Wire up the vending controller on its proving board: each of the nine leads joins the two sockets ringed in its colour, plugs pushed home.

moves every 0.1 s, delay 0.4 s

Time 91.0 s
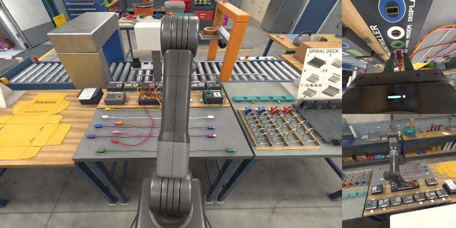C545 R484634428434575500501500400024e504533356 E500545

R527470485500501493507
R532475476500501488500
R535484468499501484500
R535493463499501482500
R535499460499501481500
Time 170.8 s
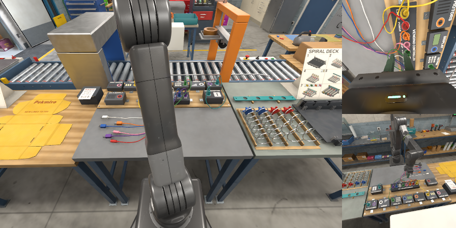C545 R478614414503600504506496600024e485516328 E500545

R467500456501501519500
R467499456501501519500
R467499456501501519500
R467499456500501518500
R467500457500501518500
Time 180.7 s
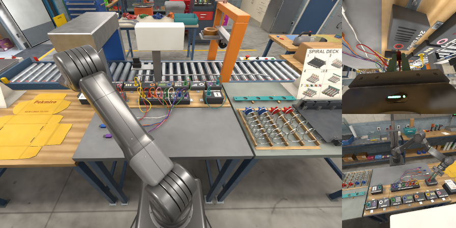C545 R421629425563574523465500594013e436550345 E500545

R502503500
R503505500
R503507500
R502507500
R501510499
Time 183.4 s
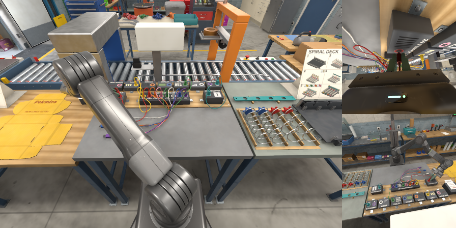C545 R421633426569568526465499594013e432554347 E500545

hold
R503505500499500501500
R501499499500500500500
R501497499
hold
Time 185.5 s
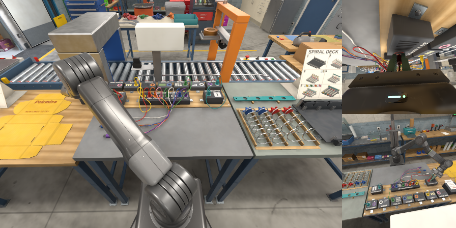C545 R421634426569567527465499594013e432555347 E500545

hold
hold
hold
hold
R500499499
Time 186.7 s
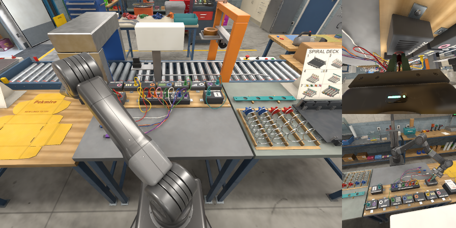C545 R421634425569567527465499594013e432554346 E500545

R504517500
hold
hold
R503506500499500501500
R500500499500500500500
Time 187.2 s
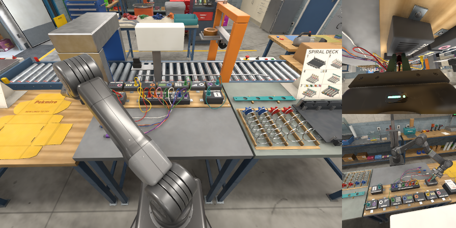C545 R421635426570567527465499594013e432556348 E500545

R500498498
hold
hold
hold
R501499499500500500511
hold
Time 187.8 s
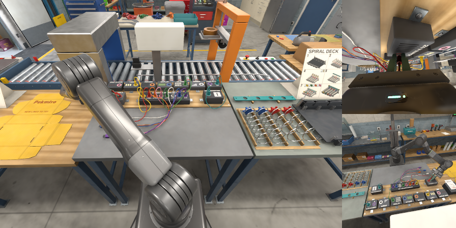C545 R420635425570567527464500593013e432555346 E500545

hold
hold
R499496499
R497490497
R494484494500500501500
R492480491500501503500
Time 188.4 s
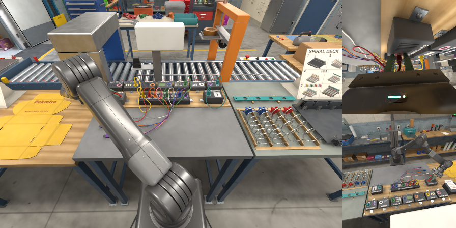C545 R420635425570567527464500593024e432555346 E500545

R492480488499501508504
R492481485498502513500
R493483481497503516500
R495487477496503517500
R498490475496503518500
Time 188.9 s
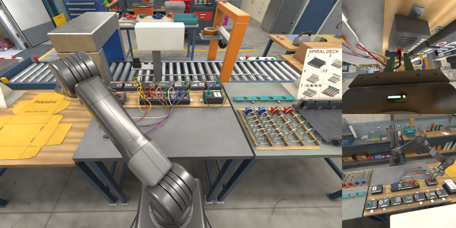C545 R417628422567569526465498594024e433550342 E500545

R500493474496503518500
R502496473497503518500
R504499473497503519500
R505500473496503519500
R505501474496503518500
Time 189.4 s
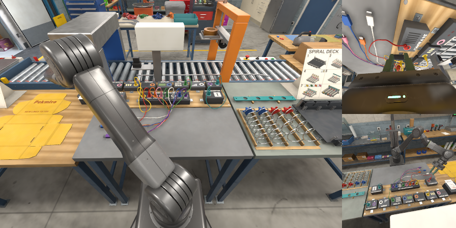C545 R414621411544588519471494596028e444534333 E500545

R505501474496503518500
R505501474496503519500
R505500473496503519500
R505500474496502518500
R505500474497502518500
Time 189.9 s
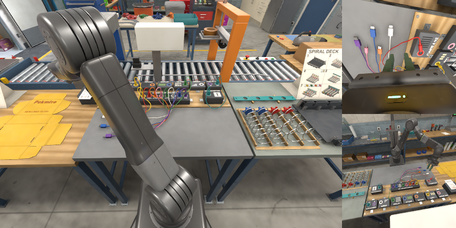C545 R415621397511599511479491597028e459521323 E500545

R505500474497503518500
R506500474496503518500
R505500475496503519500
R505502475496503519500
R505504475496502518500
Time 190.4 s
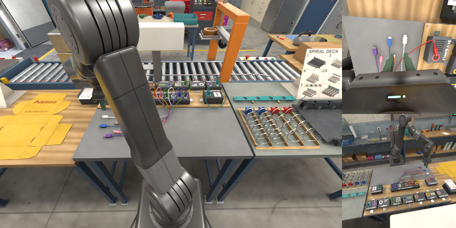C545 R417622382477597506487491599028e474513312 E500545

R505507477496502518500
R504510478496503518500
R503514481496503517500
R503517485496502515500
R502520490498501512500
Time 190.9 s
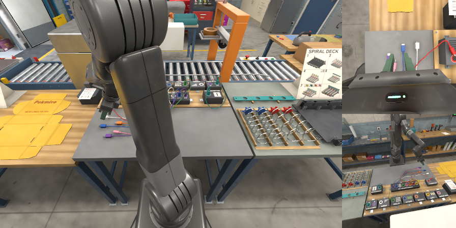C545 R419624369445583502495495600028e483510307 E500545

R502522493499501507500
R501520495
R501514497
R501508499
hold
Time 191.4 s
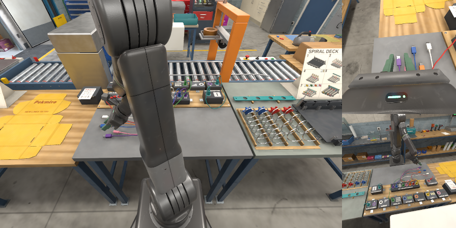C545 R421633361424565501501499600028e482513318 E500545

hold
hold
hold
hold
R500500500
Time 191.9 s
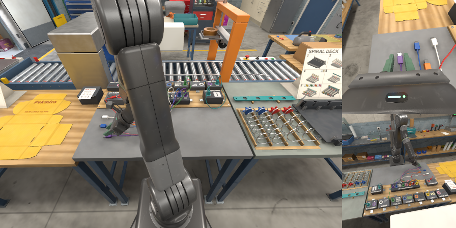C545 R421639360424565501501500600028e480515322 E500545

hold
hold
R501499500
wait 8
R500505499500498501500
R500511499500497501500
R501516501500498500500
R501517501
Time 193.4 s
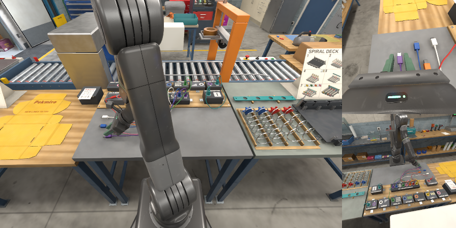C545 R421639360424565501501500600028e480515322 E500545

R501514500
R501508499
R501503499
hold
R500500500
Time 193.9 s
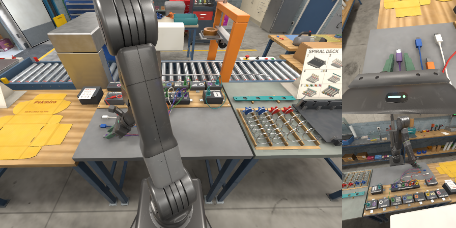C545 R421646360424564498498500600028e477519332 E500545

R500500500500500500472
hold
hold
hold
hold
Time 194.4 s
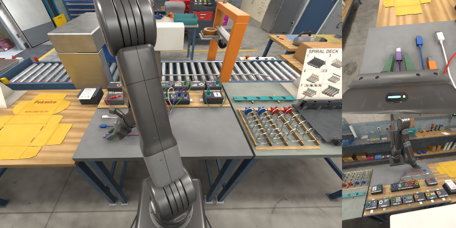C545 R421647360424564498498500600028e476520333 E500545

hold
hold
hold
R502494499
R504485500
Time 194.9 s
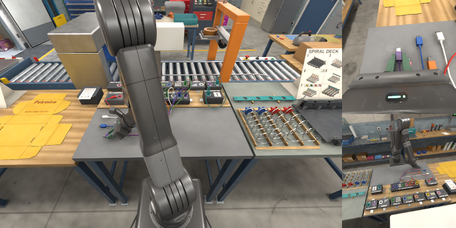C545 R421647360424564498498500600017e476520333 E500545

R509472501500500499500
R515463503
R525460505500500497500
R534462507500500496500
R542470508500500495500
R548479510500500494500
R552487512500500493500
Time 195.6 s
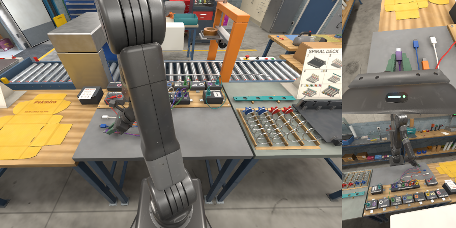C545 R426634362425566498498500600017e485512316 E500545

R553492512501499492500
R554495512501500490500
R555495512500500489500
R555495512500500488500
R555496512500500487500
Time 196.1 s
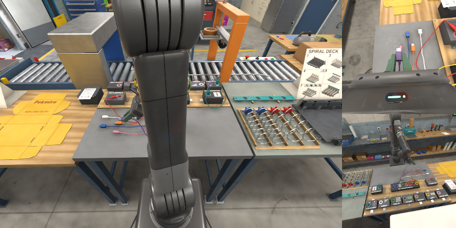C545 R451621367432573498498500600017e495509304 E500545

R555496512500500486500
R556495512500500484500
R557495512500500483500
R557495513501500482500
R557495512501500482500
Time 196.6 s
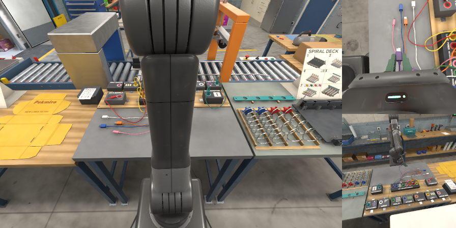C545 R481618373450586499498500600017e498508303 E500545

R557495512500500481500
R557494512500500480500
R557494512501499480500
R557494513501499481500
R556494515500500481500
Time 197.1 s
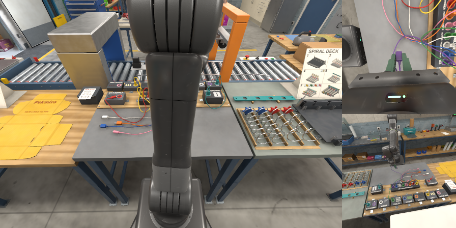C545 R513615380479598500499500600017e500509305 E500545

R553494522500500481500
R548494529501500482500
R538495539501500483500
R528497546500500484500
R517499552500499486500
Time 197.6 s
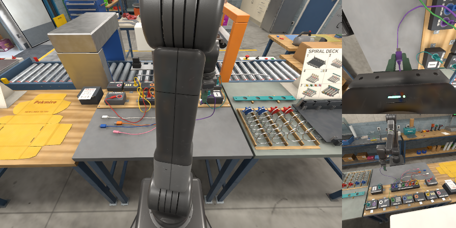C545 R544611387515599500499501600017e504511314 E500545

R509499554501499487500
R505499555501499488500
R504500555500499489500
R504500554500500491500
R504500553501500492500
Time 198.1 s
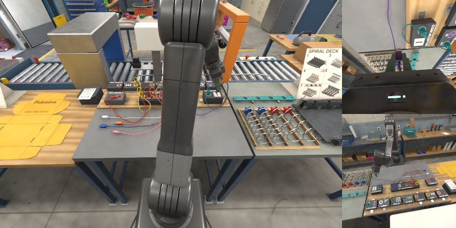C545 R561608410542591500500500600017e506519335 E500545

R504501552501500493500
R504504552501499494500
R503514547501499495500
R502525540501500496500
R501531527500500497500
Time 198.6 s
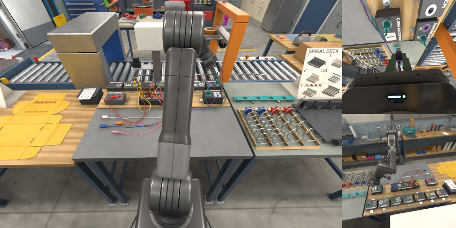C545 R564608441558582500500500600017e506536359 E500545

R501533515500499498500
R501528506
R500523501
R499516499
R499509499
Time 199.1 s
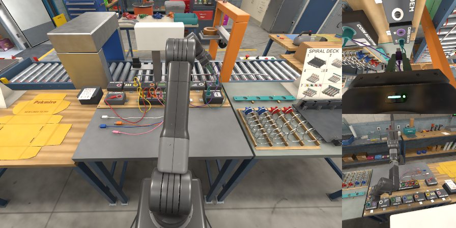C545 R565620462564577500500501600017e507556376 E500545

R500503499
hold
hold
hold
hold
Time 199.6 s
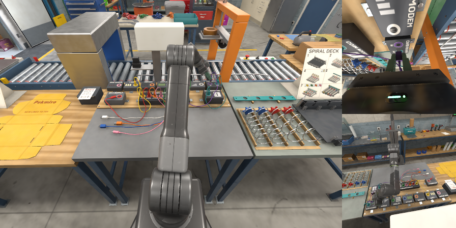C545 R565630463564577500499500600017e507559378 E500545

hold
R499498499
hold
hold
R499499499
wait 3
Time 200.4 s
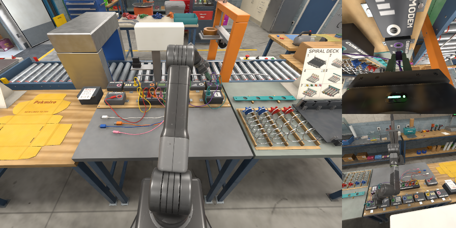C545 R565630463564577500499500600017e507559378 E500545

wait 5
R500503499
R501507499
R502508499
R501508499
R500510499
R500511499
R500514499
R501514499
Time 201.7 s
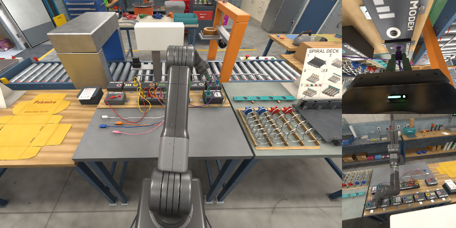C545 R566633463564577500499500600017e507560378 E500545

R501514499
hold
hold
R500504499500500501500
R500499499500500500500
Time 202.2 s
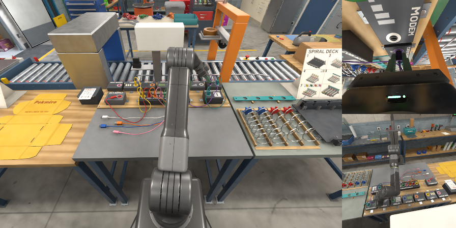C545 R566636464565576501499500600017e507562380 E500545

R500498499
hold
hold
R500497499500500500511
hold
hold
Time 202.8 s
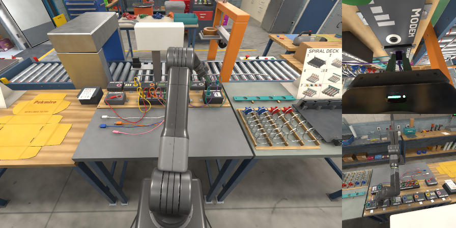C545 R566636463565576501499500600017e507561379 E500545

hold
hold
R499500499
R498497499
R497491498
R494481499501501500500
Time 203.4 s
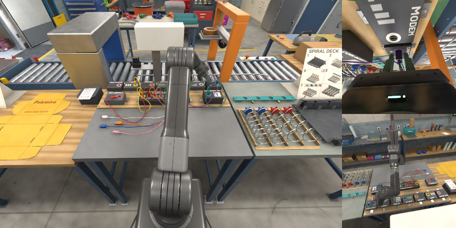C545 R566636463565576501499500600028e507561379 E500545

R491471499502502500500
R488466498505504501496
R485465497508507502500
R481468496509510503500
R476472495511512503500
R472476493512513503500
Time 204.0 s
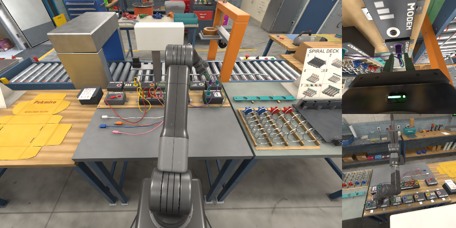C545 R563626463565576501501497600028e505555376 E500545

R468481491513513503500
R467487490513513503500
R465492490513513504500
R464496489512513504500
R464499488512513504500
